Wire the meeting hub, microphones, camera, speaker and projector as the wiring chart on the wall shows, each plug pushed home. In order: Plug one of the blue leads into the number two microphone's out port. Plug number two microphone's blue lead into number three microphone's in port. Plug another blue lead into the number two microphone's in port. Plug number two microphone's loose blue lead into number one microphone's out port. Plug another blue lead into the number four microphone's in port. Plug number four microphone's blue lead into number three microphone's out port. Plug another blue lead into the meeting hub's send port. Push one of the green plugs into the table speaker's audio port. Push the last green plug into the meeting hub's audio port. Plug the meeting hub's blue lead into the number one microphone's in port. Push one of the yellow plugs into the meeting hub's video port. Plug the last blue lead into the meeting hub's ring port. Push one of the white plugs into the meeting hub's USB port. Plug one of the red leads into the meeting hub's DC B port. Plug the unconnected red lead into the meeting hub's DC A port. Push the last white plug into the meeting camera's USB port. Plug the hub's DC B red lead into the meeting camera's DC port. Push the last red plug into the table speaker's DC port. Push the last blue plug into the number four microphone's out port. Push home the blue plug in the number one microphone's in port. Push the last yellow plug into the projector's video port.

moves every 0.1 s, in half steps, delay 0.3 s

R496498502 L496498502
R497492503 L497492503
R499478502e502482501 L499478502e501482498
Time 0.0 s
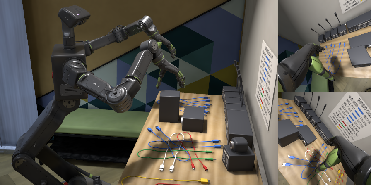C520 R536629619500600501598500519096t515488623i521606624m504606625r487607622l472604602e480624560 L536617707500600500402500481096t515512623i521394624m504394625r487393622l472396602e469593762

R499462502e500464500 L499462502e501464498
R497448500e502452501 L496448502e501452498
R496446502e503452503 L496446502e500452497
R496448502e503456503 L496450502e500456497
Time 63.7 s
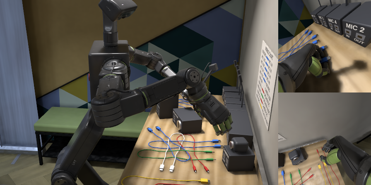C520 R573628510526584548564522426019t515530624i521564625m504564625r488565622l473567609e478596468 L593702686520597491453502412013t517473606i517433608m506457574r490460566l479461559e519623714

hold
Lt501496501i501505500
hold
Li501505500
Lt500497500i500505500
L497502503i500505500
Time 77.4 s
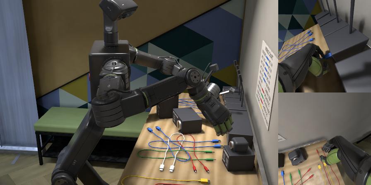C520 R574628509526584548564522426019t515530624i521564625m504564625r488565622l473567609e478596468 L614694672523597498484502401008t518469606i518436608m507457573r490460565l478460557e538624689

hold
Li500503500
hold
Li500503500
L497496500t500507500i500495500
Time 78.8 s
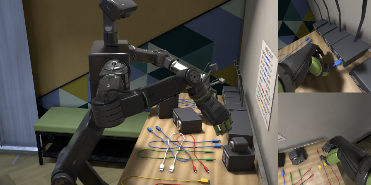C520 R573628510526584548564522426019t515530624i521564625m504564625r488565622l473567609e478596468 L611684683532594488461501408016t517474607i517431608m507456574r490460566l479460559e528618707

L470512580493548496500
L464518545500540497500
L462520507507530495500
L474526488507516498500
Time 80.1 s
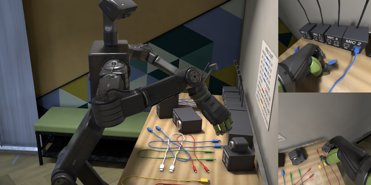C520 R573628510526584548564522426019t515530624i521564625m504564625r488565622l473567609e478596468 L601691701526591466418502442016t517475607i517431608m507456574r490460566l479460559e504614727

L513520479509498508500
L516532472512498508500
L517536475510498506500
L510534482506500505500
L502526494503500503500
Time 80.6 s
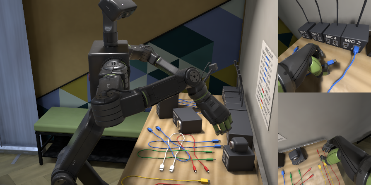C520 R573628510526584548564522426019t515530624i521564625m504564625r488565622l473567609e478596468 L602693699523592469419501442016t517475607i517431608m507456574r490460566l479460559e507615725

L497522500
L499518502
L499510502
hold
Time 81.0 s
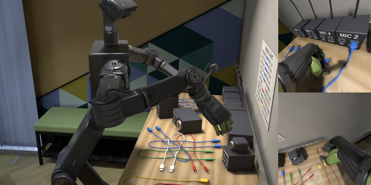C520 R573628510526584548564522426019t515530624i521564625m504564625r488565622l473567609e478596468 L605700696520595474419501441016t517475607i517431608m507456574r490460566l479460559e512619720

Lm499500501
Lt499499500
hold
Lt499499501
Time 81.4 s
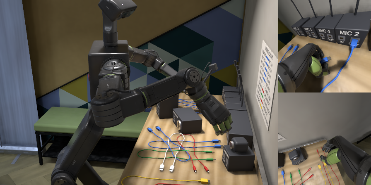C520 R573628510526584548564522426019t515530624i521564625m504564625r488565622l473567609e478596468 L605702696520595474419501441016t518475606i517431608m507456574r490460566l479460559e513621720

hold
Lm500500502
Lt500495500i501505500m500500501
hold
Li500505500
L497504500i500505500
Lt499503500i500505500
Lt500504500i501505500
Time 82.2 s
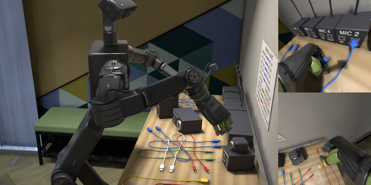C520 R573628510526584548564522426019t515530624i521564625m504564625r488565622l473567609e478596468 L605702696520595474419501441011t517471606i518435608m506457574r490460566l479460559e513621719

Li501505500
Li501505500
Li501505500
Lt500498500i500503498
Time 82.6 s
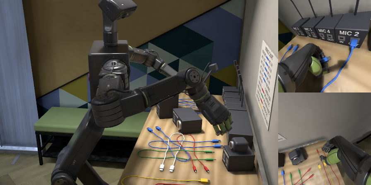C520 R573628510526584548564522426019t515530624i521564625m504564625r488565622l473567609e478596468 L605703696520595475419502441008t517472606i518440608m506457573r490460566l479460559e513621719

Lt500491498i501507495m500500498r500500497l500500499
Lt501485495i502512491m501500497l500500497
Lt501485494i503514490r500500497
L497502503t501484493i503518489m500500497r500500497l501499498
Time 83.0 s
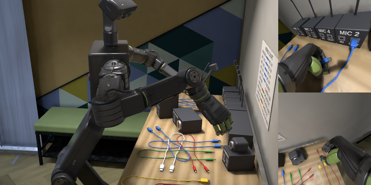C520 R573628510526584548564522426019t515530624i521564625m504564625r488565622l473567609e478596468 L605703696520595475419502441008t518473605i519445608m506457574r490460566l479460559e513621719

Lm500500497r500500497l501499498
Lt500486491m500500497l501499498
Lm500500497r500500497l500500498
hold
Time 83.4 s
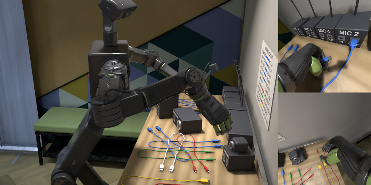C520 R573628510526584548564522426019t515530624i521564625m504564625r488565622l473567609e478596468 L605702696520595474419501441004t519469607i519442608m507457571r490460563l479460556e513621719

Lt500486491m500500497r500499497l500500498
hold
Lm500500497r500499498l500499498
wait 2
Lm500499499r500499499
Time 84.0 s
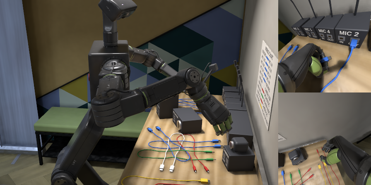C520 R573628510526584548564522426019t515530624i521564625m504564625r488565622l473567609e478596468 L605702696520595475419502441004t519468607i519442609m506457565r490459558l479459552e513621720

L496496502
L495482503
L493460508500496500500t499488492i503518489m500499499r499499499
L488436514500490500500t498493495i502514492l500499499
L479426524500482500500t498496496i501511494
L474420536500476500500i502512493
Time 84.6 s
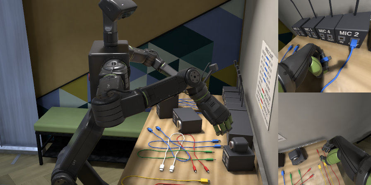C520 R573628510526584548564522426019t515530624i521564625m504564625r488565622l473567609e478596468 L604701696520595475419501441004t519468607i519442609m506456563r490458556l478458551e512620720

L468426546500468500500t499494495i503513492
L462438557500460500500t499492494i503515490
L459454560500458500500t500490493i504516489e471474518
L462472557500460500500t500489493i502518488
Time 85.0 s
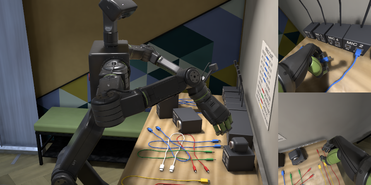C520 R573628510526584548564522426019t515530624i521564625m504564625r488565622l473567609e478596468 L601687701523595478427502431005t518468607i518442610m506455562r490457555l478457550e507613725

L469488545500468500500t501487492i503519487
L478494531500478500500t501488492i504518488
L487496518500488500500t500493494i503514491r500499500
L493498508t499496496i502511494
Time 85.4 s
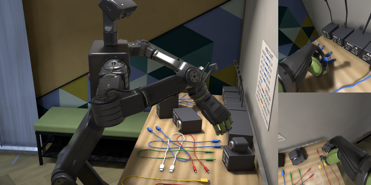C520 R573628510526584548564522426019t515530624i521564625m504564625r488565622l473567609e478595468 L593677713529595486450502413005t517468607i518442610m506455562r490457555l478457550e501608729

Li502512493
hold
hold
hold
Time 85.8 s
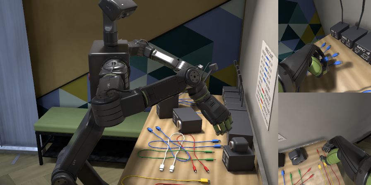C520 R573628510526584548564522426019t515530624i521564625m504564625r488565622l473567609e478595468 L591676718531594489460502408005t518468607i518442610m506455562r490457555l478457550e499608730

B500503498
L499498502 B501512492
B503524483
B505537475
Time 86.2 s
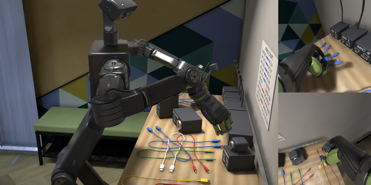C520 R573628510526584548564522426019t515530625i521564625m504564625r488565622l473567609e478595468 L591676718531595489460502408005t517468607i518442610m506455562r490457556l478457550e499608730

B506547469
B508554464
B508558460
B508559460
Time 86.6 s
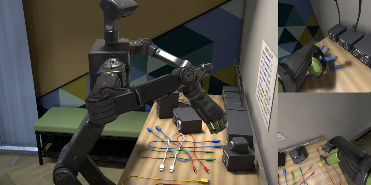C520 R569628515529584546559522423019t515530625i521564625m504564625r488565622l473567609e473595477 L598676722530595487455502411005t517468607i518442610m506455562r490457556l478457550e505608738

L500496494500500500500 B508556461
B508551465
B506543470
B504533477
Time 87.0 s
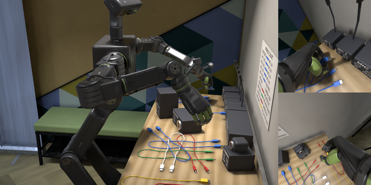C520 R561628530534584542550522416019t515530625i521564625m504564625r488565622l473567609e461595501 L614676732528594483445502417005t517468607i518442610m506455562r490456556l478457550e523608757

B503521485
B501509494
hold
hold
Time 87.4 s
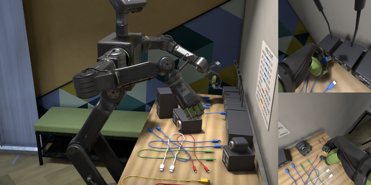C520 R556628539537584539543522412019t515530625i521564625m504564625r488565622l473567609e453595521 L626677736526595481438501421005t517468607i518442610m506455562r490456556l478457550e539608770

hold
hold
hold
hold
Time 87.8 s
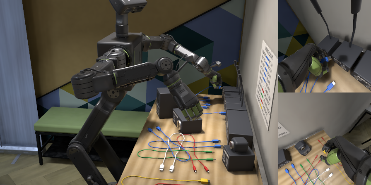C520 R555628538538584539542522412019t515530625i521564625m504564625r488565622l473567609e452596523 L626676735527595481438502422005t517468607i518442610m506455562r490456556l478457550e541608771

hold
L497496497
hold
hold
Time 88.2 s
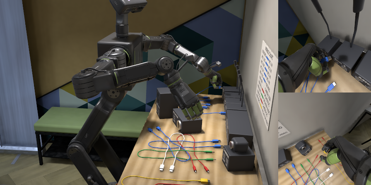C520 R556628539538584539542522412019t515530625i521564625m504564625r488565622l473567609e453595523 L627676736527595481438502422005t517468607i518442610m506455562r490456556l478457550e541608771

L495504515500492500500
L489510531500482500500
L481516550500470500500
L475522566500458500500
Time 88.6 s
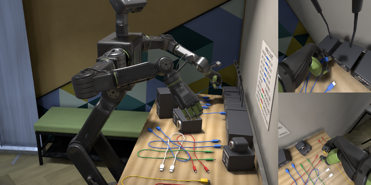C520 R556628539538584539542522412019t515530625i521564625m504564625r488565622l473567609e453595523 L626676736527595481438502421005t517468607i518442610m506455562r490456556l478457550e541608771

L471528576500450500500
L472532579500450500500
L480542562500460500500
L493552542500472500500
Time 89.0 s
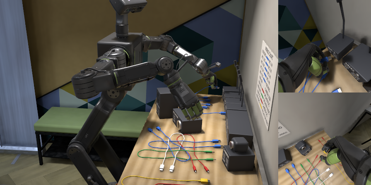C520 R556628539538584539542522412019t515530625i521564625m504564625r488565622l473567609e453595523 L623680748531594489460502408005t517468607i518442610m506455562r490456556l478457550e540609772

L503548518500486500500
L503534505
L502516501500498500500t498496496
hold
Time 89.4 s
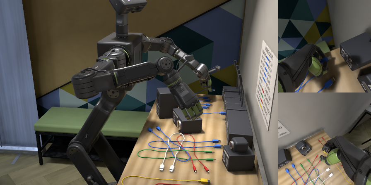C520 R556628539538584539542522412019t515530625i521564625m504564625r488565622l473567609e453595523 L620691760533594497485502401005t517468607i518442610m506455562r490456556l478457550e540612771

hold
hold
hold
L513498498500498500500t499494495i503514491m500500501l501501501
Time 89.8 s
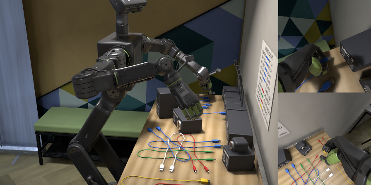C520 R556628539538584539542522412019t515530625i521564625m504564625r488565622l473567609e453595523 L621694760533594497487502401005t516468607i518442610m506455562r490456556l478457550e542615769

L528498495500494500500t500490493i504518488r500500501
L538496493500492500500t500489493
L538496493500492500500
L532496493r500500499
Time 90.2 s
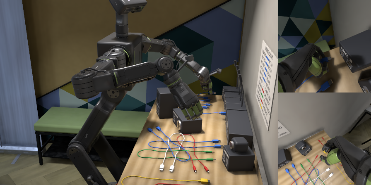C520 R556628539538584539542522412019t515530625i521564625m504564625r488565622l473567609e453595523 L623694760533594497488501401005t516468607i518442610m506455563r490456556l478458551e543615768

L524496497
L511498499
L502498501
hold
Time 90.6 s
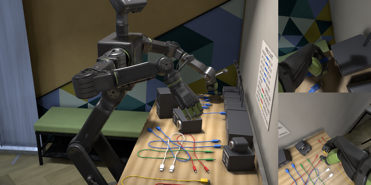C520 R556628539538584539542522412019t515530625i521564625m504564625r488565622l473567609e453595523 L630694759532595499492502400005t516468607i518442610m506455563r490457556l478458551e549617762

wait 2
L500498503500498500500
L502496504
L503496503
hold
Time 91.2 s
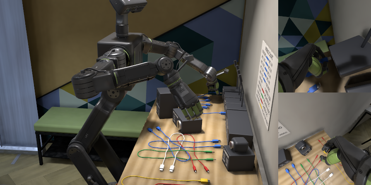C520 R556628539538584539542522412019t515530625i521564625m504564625r488565622l473567609e453595523 L631694759533594499492502400005t516468607i518442610m506455563r490457556l478458551e550617761

L501498498
L504498498
L506498500
L506498500
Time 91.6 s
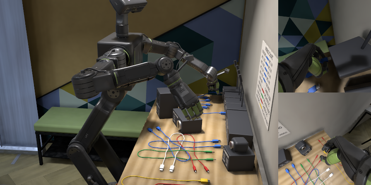C520 R556628539538584539542522412019t515530625i521564625m504564625r488565622l473567609e453595523 L632693759533595499493502400005t516468607i518442610m506455563r490457556l478458551e550618760

L506498500
L504498498
Lt502487492i504520486
Lt502484490i505522484
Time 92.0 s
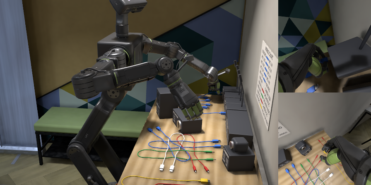C520 R556628539538584539542522412019t515530625i521564625m504564625r488565622l473567609e453595523 L633694759533595499493502400005t516468607i518442610m506455563r490457556l478458551e551618759

Lt503481488i505525481
Lt504479485i506527478
Lt505476483i507528475
Lt505474480i507530471
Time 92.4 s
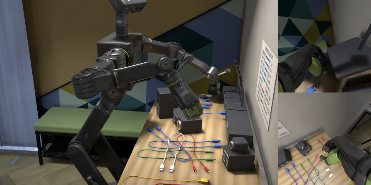C520 R556628539538584539542522412019t515530625i521564625m504564625r488565622l473567609e453595523 L634694759533595499493502400004t515468607i518442610m506455563r490457556l478458551e551618759

hold
hold
Lt505476481
hold
hold
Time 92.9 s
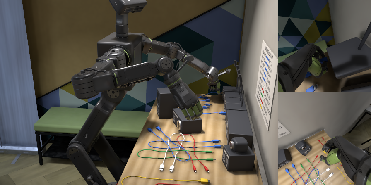C520 R556628539538584539542522412019t515530625i521564625m504564625r488565622l473567609e453595523 L634694758533595499493502400004t515466606i518441610m506455563r490457556l478458551e551618759

L503496500506500500500
L506494500511500499500
L506496500513500498500
L504496501513500498500
L504498501510500498500
